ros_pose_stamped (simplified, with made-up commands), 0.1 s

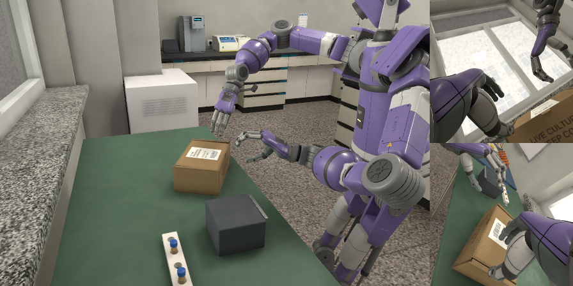R 504 -87 1050, 23 -3 -97, 23 97 2, 55, tips 15 12 124, 21 82 125, 4 82 125, -13 82 121. L 430 92 1044, 87 -13 -48, -47 8 -88, 55, tips 15 -12 124, 21 -81 125, 4 -82 125, -13 -82 121. Base. Camera 488 1001 1455, 4 -92 -39, -100 -4 -1
right_pose: {position: {x: 0.5039, y: -0.0873, z: 1.0497}, orientation: {x: 0.117, y: 0.986, z: -0.002, w: 0.116}}
right_gripper: {position: 0.0553}
right_thumb: {thumb_x: 0.0153, thumb_y: 0.0117, thumb_z: 0.1242}
right_index: {index_x: 0.0210, index_y: 0.0822, index_z: 0.1251}
right_middle: {middle_x: 0.0036, middle_y: 0.0818, middle_z: 0.1252}
right_ring: {ring_x: -0.0129, ring_y: 0.0820, ring_z: 0.1211}
left_pose: {position: {x: 0.4296, y: 0.0922, z: 1.0443}, orientation: {x: -0.559, y: 0.653, z: -0.388, w: 0.333}}
left_gripper: {position: 0.0547}
left_thumb: {thumb_x: 0.0147, thumb_y: -0.0118, thumb_z: 0.1243}
left_index: {index_x: 0.0212, index_y: -0.0814, index_z: 0.1250}
left_middle: {middle_x: 0.0036, middle_y: -0.0816, middle_z: 0.1251}
left_ring: {ring_x: -0.0128, ring_y: -0.0821, ring_z: 0.1214}
base: {forward: 0.0000, left: 0.0000, turn_left: 0.000}

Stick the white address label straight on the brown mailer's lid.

right_pose: {position: {x: 0.4952, y: -0.1255, z: 1.0575}, orientation: {x: 0.117, y: 0.987, z: -0.003, w: 0.113}}
right_gripper: {position: 0.0550}
right_thumb: {thumb_x: 0.0153, thumb_y: 0.0120, thumb_z: 0.1242}
right_middle: {middle_x: 0.0037, middle_y: 0.0816, middle_z: 0.1252}
right_ring: {ring_x: -0.0129, ring_y: 0.0819, ring_z: 0.1211}
left_pose: {position: {x: 0.4279, y: 0.0963, z: 1.0446}, orientation: {x: -0.562, y: 0.659, z: -0.379, w: 0.326}}
left_thumb: {thumb_x: 0.0147, thumb_y: -0.0119, thumb_z: 0.1243}
left_index: {index_x: 0.0211, index_y: -0.0816, index_z: 0.1251}
left_middle: {middle_x: 0.0037, middle_y: -0.0814, middle_z: 0.1251}
left_ring: {ring_x: -0.0129, ring_y: -0.0819, ring_z: 0.1213}
